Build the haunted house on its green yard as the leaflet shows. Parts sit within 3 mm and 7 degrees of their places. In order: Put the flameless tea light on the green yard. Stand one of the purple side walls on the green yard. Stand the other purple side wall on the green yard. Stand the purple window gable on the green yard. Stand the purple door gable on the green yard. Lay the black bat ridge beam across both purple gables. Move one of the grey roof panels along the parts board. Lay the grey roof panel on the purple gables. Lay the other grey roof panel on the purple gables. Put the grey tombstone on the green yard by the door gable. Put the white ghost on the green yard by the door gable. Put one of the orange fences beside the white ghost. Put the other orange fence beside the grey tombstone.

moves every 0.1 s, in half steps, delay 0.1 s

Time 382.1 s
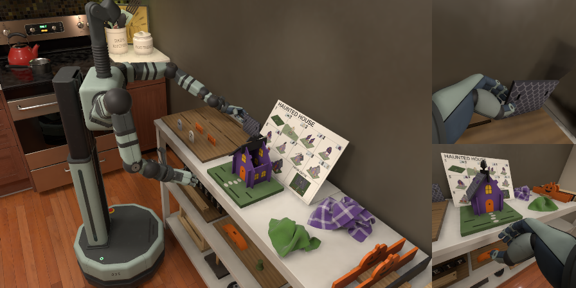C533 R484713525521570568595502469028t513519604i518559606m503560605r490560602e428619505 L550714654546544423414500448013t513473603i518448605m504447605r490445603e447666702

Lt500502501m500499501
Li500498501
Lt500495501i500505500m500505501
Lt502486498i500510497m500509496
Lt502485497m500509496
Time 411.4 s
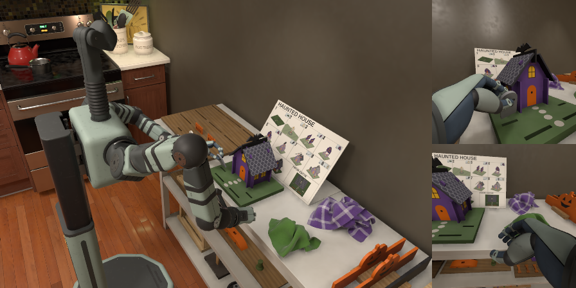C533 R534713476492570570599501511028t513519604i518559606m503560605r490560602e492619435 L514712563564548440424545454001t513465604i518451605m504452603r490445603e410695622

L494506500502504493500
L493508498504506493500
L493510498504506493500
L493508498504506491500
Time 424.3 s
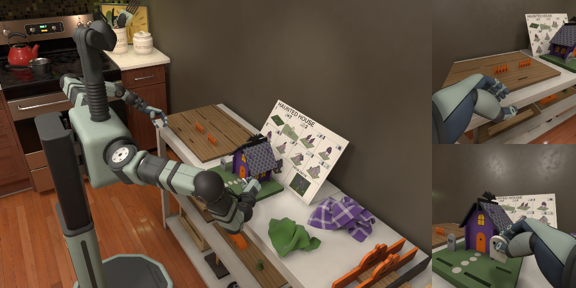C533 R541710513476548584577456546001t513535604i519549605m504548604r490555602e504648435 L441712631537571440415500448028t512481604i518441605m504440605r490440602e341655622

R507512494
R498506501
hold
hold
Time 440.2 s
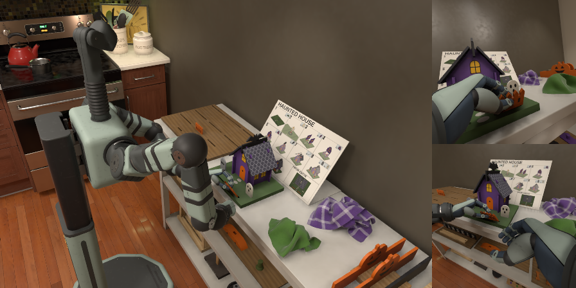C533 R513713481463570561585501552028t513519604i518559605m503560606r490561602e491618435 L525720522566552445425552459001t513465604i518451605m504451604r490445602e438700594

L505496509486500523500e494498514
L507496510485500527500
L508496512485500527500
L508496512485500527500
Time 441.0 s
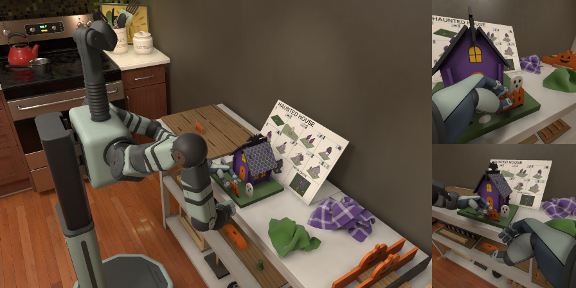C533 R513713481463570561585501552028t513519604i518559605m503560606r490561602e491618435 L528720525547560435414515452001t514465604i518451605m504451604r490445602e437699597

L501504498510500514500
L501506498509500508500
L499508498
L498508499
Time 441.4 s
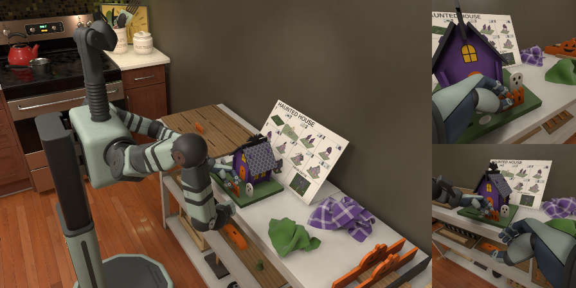C533 R513713481463570561585501552028t513519604i518559605m503560606r490561602e491618435 L529721524541569440413510452001t514465604i518451605m504452604r490445602e440697594

L498506501
hold
hold
hold
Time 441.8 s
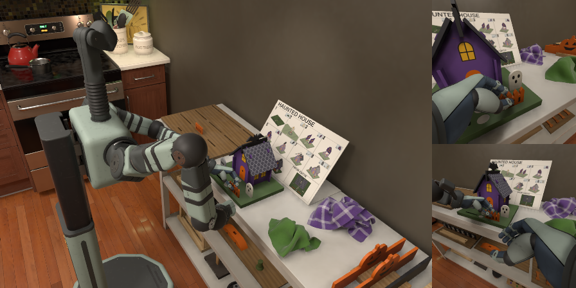C533 R513713481463570561585501552028t513519604i518559605m503560606r490561602e491618435 L530722524541569440413510452001t514465604i518451605m504452603r490445602e440697594

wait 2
Lt498498499i500504499m500505498
Lt500499500i500501500m500501500
Lt500501500i500499500m500499500
Lr500499500
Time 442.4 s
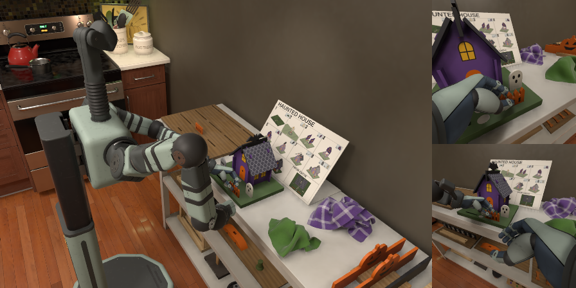C533 R513713481463570561585501552028t513519604i518559605m503560606r490561602e491618435 L530722524541569440413510452003t514467605i519450605m504452604r490445602e440697594

L496500499i500499500m500499500r500498500
Lt500500499i500499500m500499500
Lt500503500i500496500m500496500r500495500
Lt499512500i500492500m500490501r500492500
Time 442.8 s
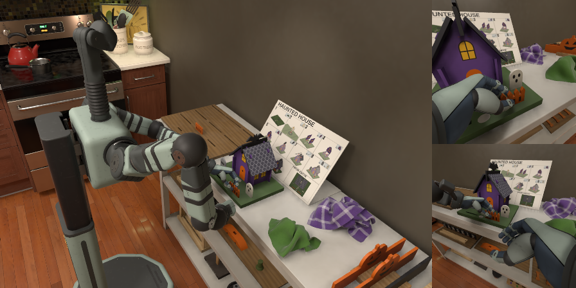C533 R513713481463570561585501552028t513519604i518559605m503560606r490561602e491618435 L529723524541569440413510452005t514467604i519449605m504450604r490444602e440697594

Lt499513500i499492500m500490501r500490500
Lt499510500r500489500
Li499499500m500498500r500494500
Lm500501500r500500501
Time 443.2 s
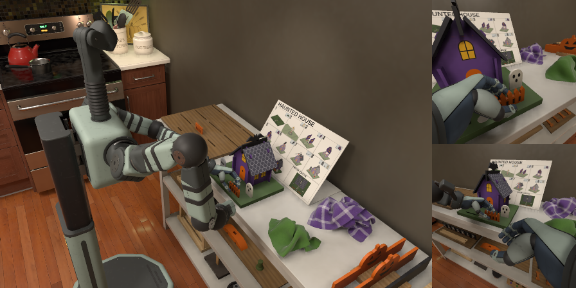C533 R513713481463570561585501552028t513519604i518559605m503560606r490561602e491618435 L529723524541569440413510452026t513479604i518441605m504440605r490433602e440697594

L496494501r500504500
L497488503r500505500
L494478508r500504500
L488464516r500503500e496500507
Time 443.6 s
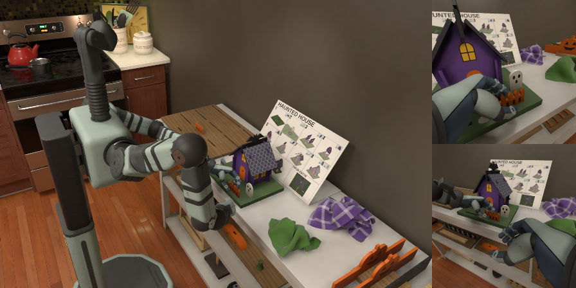C533 R513713481463570561585501552028t513519604i518559605m503560606r490561602e491618435 L529721524541569440413510452026t513480604i518441605m504441605r490436602e440697594

L479454529r500503500
L464458550498500501500r500503500
L449464569499498502500r500503500
L434474590e444504564
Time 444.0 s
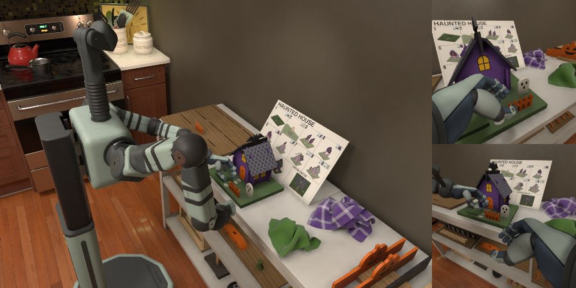C533 R513713481463570561585501552028t513519604i518559605m503560606r490561602e491618435 L524713532541569440413510452026t513480604i518442605m504441605r490439602e437697599

L427480600499500502500e429502570
L422490604499500502500e418494576
L420496606499498504500e409486574
L422502604e398478573
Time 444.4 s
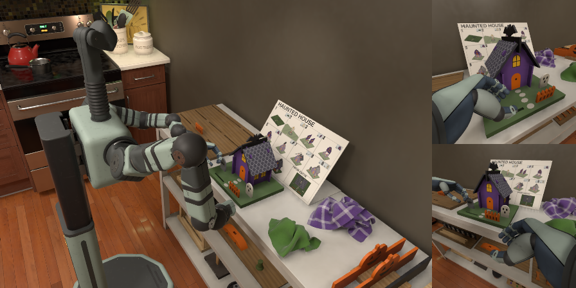C533 R513713481463570561585501552028t513519604i518559605m503560606r490561602e491618435 L508710553540569440413508451026t513480604i518442605m504441605r490441602e422697614

L422506604499500502500e387458572
L420510604499500502500
L420510604499500502500e371440552
L418510605499498502500
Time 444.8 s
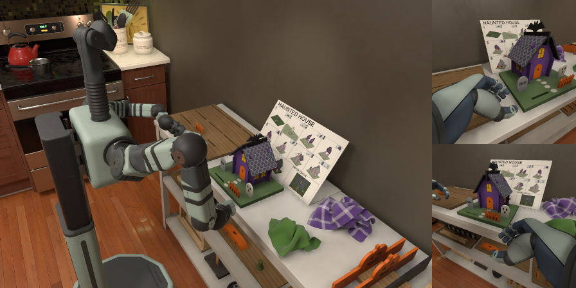C533 R513713481463570561585501552028t513519604i518559605m503560606r490561602e491618435 L491711574539570440413505450026t513480604i518442605m504441605r490441602e398690629

L417506603499498502500
L414504600
L411502594499500504500
L408502591
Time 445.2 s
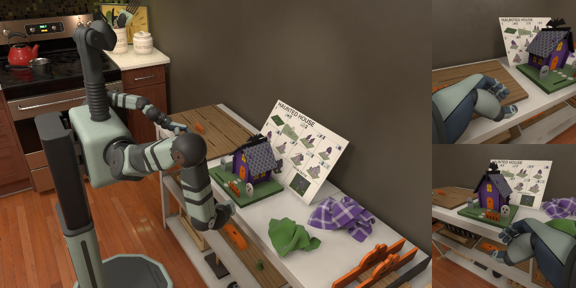C533 R513712481463570561585501552028t513519604i518559605m503560606r490561602e491618435 L473712595538570440414503449026t513480604i518442605m504441605r490441602e371675633

L408498587501498502500
L411498582501498502500
L424498570
L443500550499500502500
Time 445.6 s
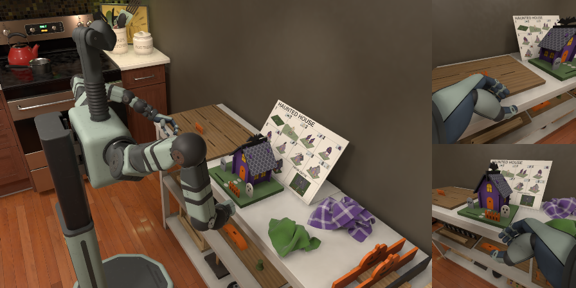C533 R513712481463570561585501552028t513519604i518559605m503560606r490561602e491618435 L454712613538571440414502448026t513480604i518442605m504441605r490441602e351657628

L465500529
L485500513
hold
hold
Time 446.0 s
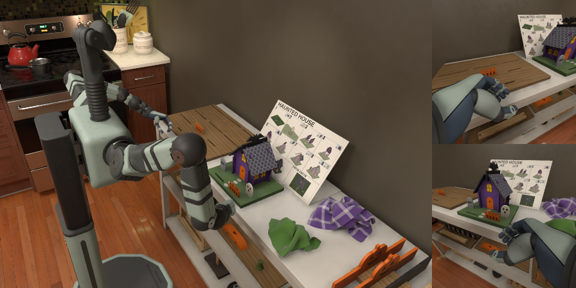C533 R513712481463570560585501552028t513519604i518559605m503560606r490561602e491618435 L448712618537571440414501448026t513480604i518442605m504441605r490441602e345651625

hold
L498498499
B499502502
B495509514
B489520532
B483531548
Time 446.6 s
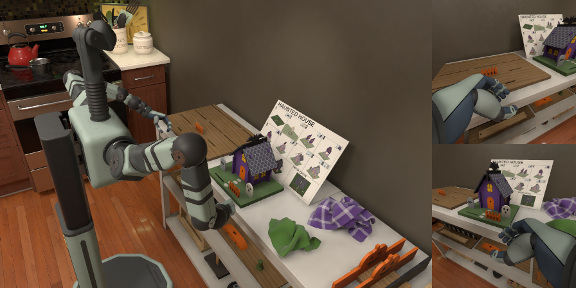C533 R513713483462570560585501553028t513519604i518559605m503560606r490561602e491618437 L446712619537571440415500447026t513480604i518442605m504441605r490441602e342651625

B480537556
B480536554
B483529545
B490517527
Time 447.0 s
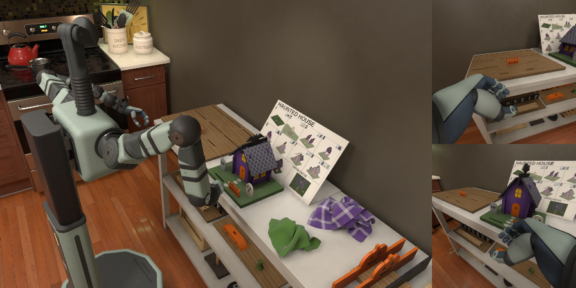C533 R499712510453571553576500565028t513519604i518559605m503560606r490561602e486618460 L413712634547570446424500435026t513480604i518442605m504441605r490441602e311651623

hold
hold
hold
hold
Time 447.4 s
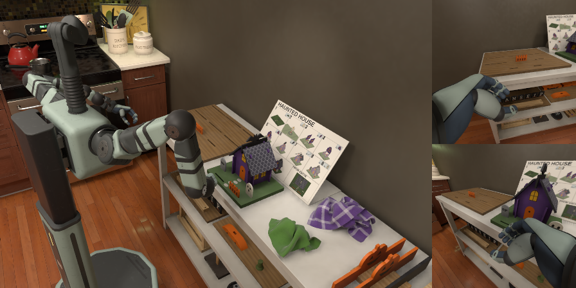C533 R496713516451570551572501569028t513519604i518559605m503560606r490561602e484619466 L403712636549571449427501431026t513480604i518442605m504441605r490441602e301652621

hold
hold
hold
hold
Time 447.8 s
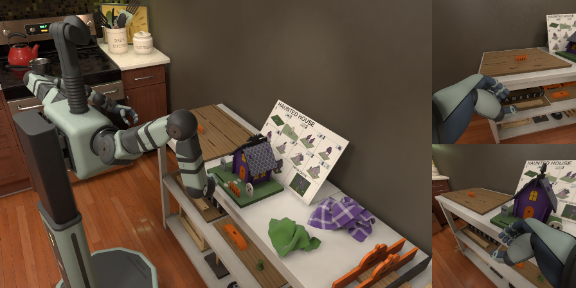C533 R495712516451570551572501569028t513519604i518559605m503560606r490561602e484618466 L403712636549571449427501431026t513480604i518442605m504441605r490441602e302651621

hold
hold
R498498515i500499500m500499500r500499500
R501498533500502500500t500503500i500498500
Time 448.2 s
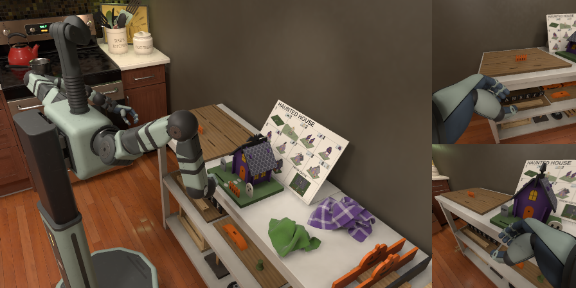C533 R496713516451570551572501569028t513519604i518559605m503560606r490561602e484618466 L404712636549571449427500431026t513480604i518442605m504441605r490441602e302651621

R506496563500504500500t500507499i500495499m500497499
R507496590500504500500t500501500i500499500m500499500
R506496609500506500500i500501500
R505496617500506500500m500501500
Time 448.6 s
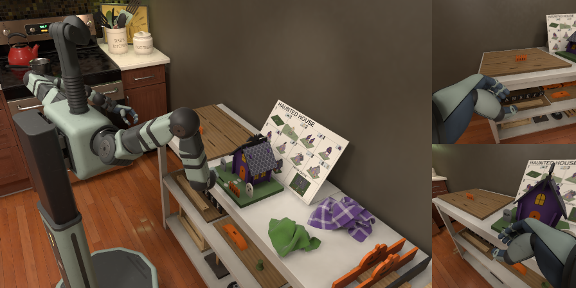C533 R497712529451570552574501568021t513523604i518556605m503558605r490560602e486618471 L403712636549571449427500431026t513480604i518442605m504441605r490441602e302651621

R499494621501506498500
R496494622501508498500t500499500
R496494622500508500500
R496494622500506500500
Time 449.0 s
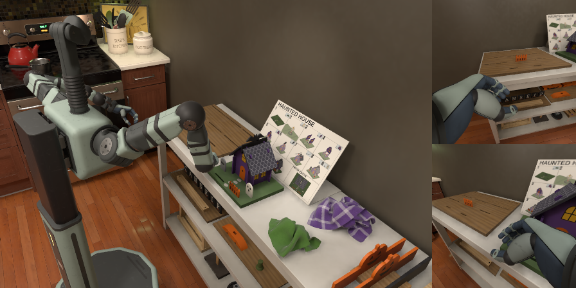C533 R497712555454570554577500564025t513521604i518558605m503558605r490560602e490619485 L404712636549571449427500431026t513480604i518442605m504441605r490441602e302651621

R496494622502506499500
R494494623502506499500
R494494623502508499500
R495496620499508498500
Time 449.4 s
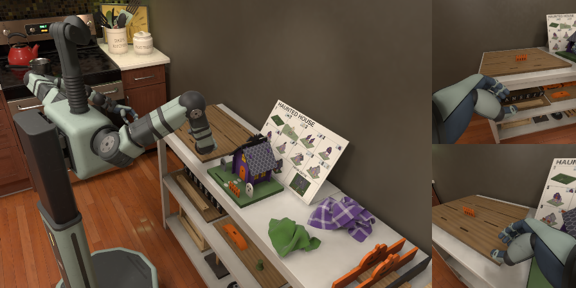C533 R496711581456570556579501561026t513520604i518558605m503558605r490560602e489620505 L403712636549571449427500431026t513480604i518442605m504441605r490441602e301651621

R495494620499506498500
R496494622502506499500
R497494620502508499500
R494496618500508500500
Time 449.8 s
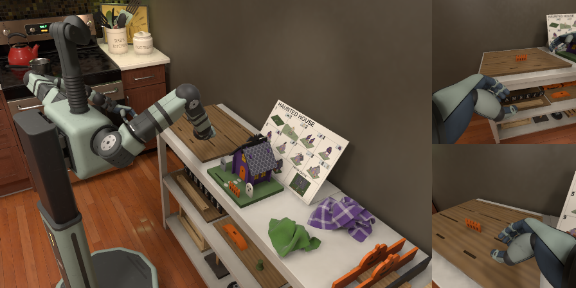C533 R495711608459570558582500557026t513520604i518558605m503558605r490560602e483622524 L403712637549571449427500431026t513480604i518442605m504441605r490441602e301651621

R491498613500506500500
R485502608500506500500
R483508584
R481514557501504498500
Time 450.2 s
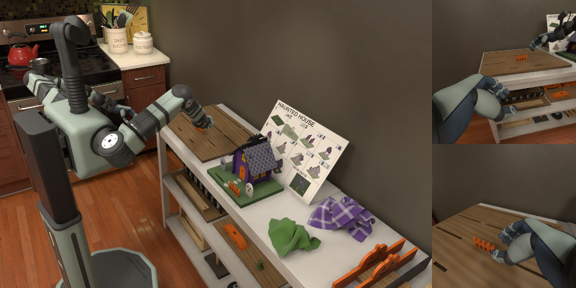C533 R493711633462570560585501553026t513520604i518558605m503558605r490560602e476630540 L403712637549571449427500431026t513480604i518442605m504441605r490441602e301651621

R487516529
R494512508
R499506498
R501502498
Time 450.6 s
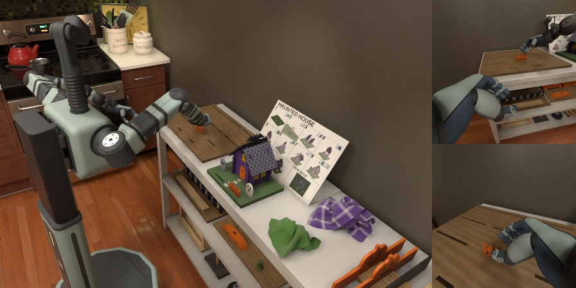C533 R490714642463571561585500552026t513520604i518558605m503558605r490560602e473636546 L403712637549571449427500431026t513480604i518442605m504441605r490441602e301651621

hold
hold
hold
hold
hold
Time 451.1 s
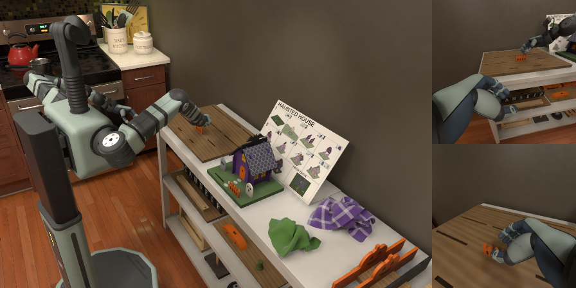C533 R491715642463571561585500552026t513520604i518558605m503558605r490560602e473637546 L403712637549571449427500431026t513480604i518442605m504441605r490441602e301651621

R501498496
hold
R501498496
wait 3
R499506498t500503500i500497500m500497500r500496500
R498514499t500502500i500499500m500499500
R497528503t501507499i500496499m500498500
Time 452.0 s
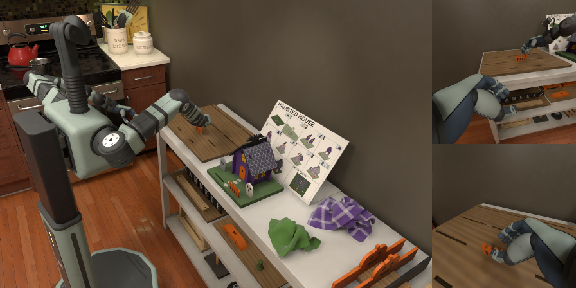C533 R491715642463571561585500552025t513521604i518558605m503558605r490559602e473637546 L403712636549571449427500431026t513480604i518442605m504441605r490441602e301651621

R495536506t500501500i500498500m500498500
R495534504t500502500i500498500m500499500r500499500
R496522501t500507498i500496499m500498499
Rt500498500i500501500m500501500
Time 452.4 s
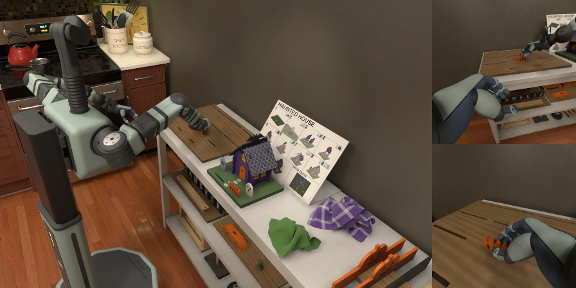C533 R490722643463571561585500552018t513524604i518555605m503556605r490556602e473643548 L403712637549571449427500431026t513480604i518442605m504441605r490441602e301651621

Rt500504499i500497499m500498499
Rt500496502i500502501m500500501
Rt500501500i500499500
Rt500503501i500497500m500496500
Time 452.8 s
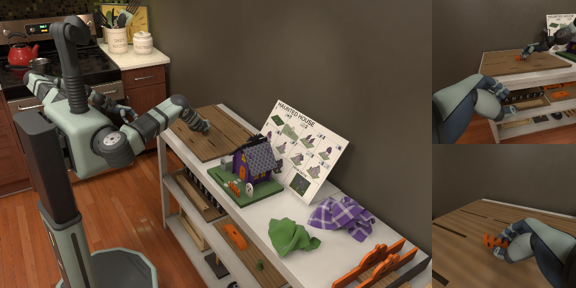C533 R490723643463571561585500552016t513526604i518554605m503555605r490555602e473644548 L403712636549571449427500431026t513480604i518442605m504441605r490441602e301651621

Rt500507500m500494499
Rt500507500i500496500m500494498
Rt501509498i500496499m500494498
Rt501507499i500495499m500494498
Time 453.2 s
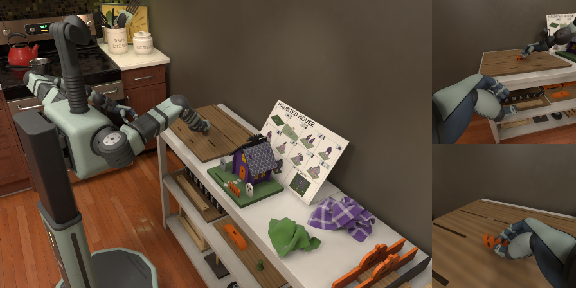C533 R490723643463571561585500552005t513532604i518550605m503549604r490555602e473644548 L403712637549571449427500431026t513480604i518442605m504441605r490441602e301651621

Rt501508498i500495499
Rt501511497i500495499m501495498
Rt501514495i500494498
Rt501515495
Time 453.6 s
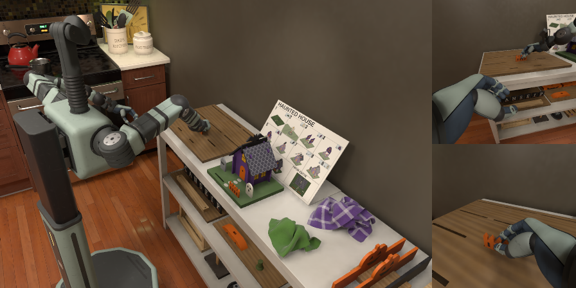C533 R490723643463571561585500552002t513534604i518548605m504548604r490555602e473644548 L403712637549571449427500431026t513480604i518442605m504441605r490441602e301651621

Rt501515494
Rt500515494
hold
hold
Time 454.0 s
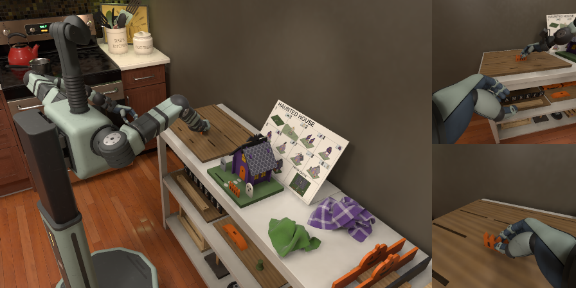C533 R490723643463571561585500552001t513535604i519549605m504549604r490555602e473644548 L403712637549571449427500431026t513480604i518442605m504441605r490441602e301651621

R499494498
R501488496
R502476491
R503466482
R507460460503500497500
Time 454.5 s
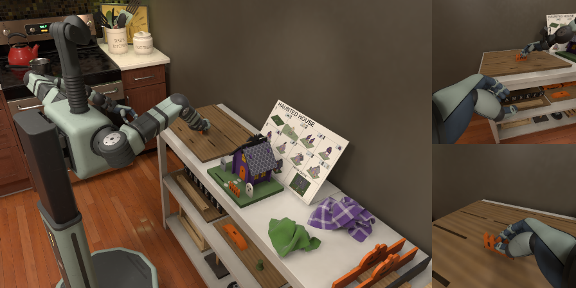C533 R490721643463571561585500552001t513535604i519549605m504549604r490555602e473642548 L403712637549571449427500431026t513480604i518442605m504441605r490441602e301651621

R514460433507500494500
R520466405510498491500
R523474385512498490500
R522482375512498490500
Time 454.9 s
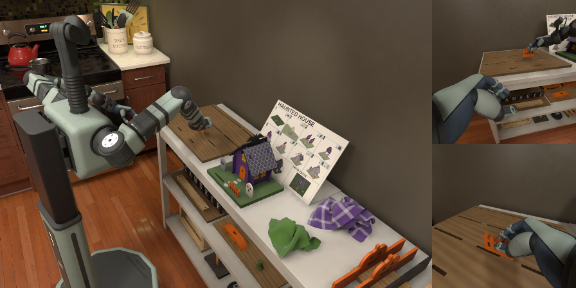C533 R493713631466570563585494552001t513535604i519549605m504549604r490555602e477631539 L403712637549571449427500431026t513480604i518442605m504441605r490441602e301651621

R520486376512498490500
R518490376512498490500
R516490375512498490500
R517490372511498488500
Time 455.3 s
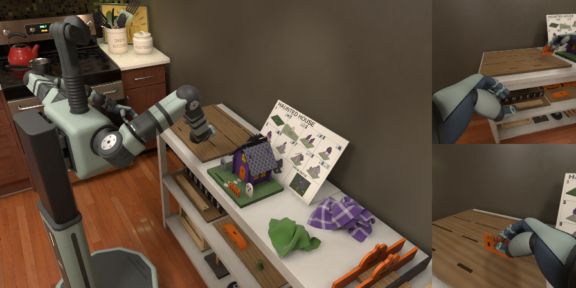C533 R498710601471566570584482552001t513535604i519549605m504549604r490555602e487624519 L403712637549571449427500431026t513480604i518442605m504441605r490441602e301651621

R518492374513498488500
R520496374514498490500
R522498375512498490500
R527504378511498488500
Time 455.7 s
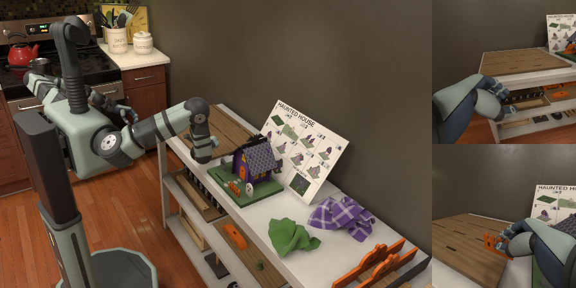C533 R502708578476562575582472550001t513535604i519549605m504549604r490555602e494628504 L403712636549571449427500431026t513480604i518442605m504441605r490441602e301651621

R532510379513498488500e517548385
R534520386512498490500e506554376
R534526401510498491500e495554389
R527528426507498494500e490550415
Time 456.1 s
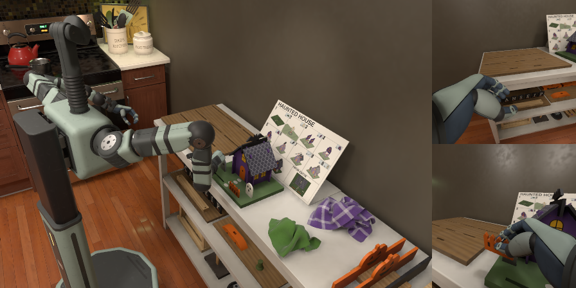C533 R509709554480557580579461548001t513535604i519549605m504549604r490555602e497637479 L403712636549571449427500431026t513480604i518442605m504441605r490441602e301651621

R517528451505500496500e491546440
R508522477e494532466
R502516493
hold
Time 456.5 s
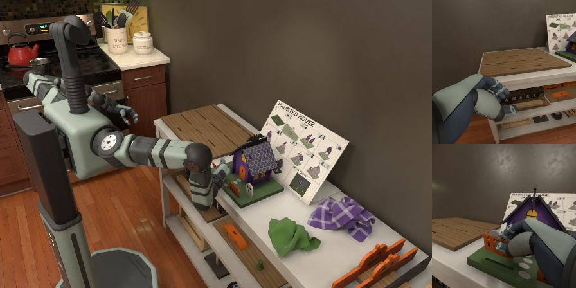C533 R513715542481554582577457546001t513535604i519549605m504549604r490555602e495646465 L403712636549571449427501431026t513480604i518442605m504441605r490441602e302651621

hold
hold
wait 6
R498500501
R496500501
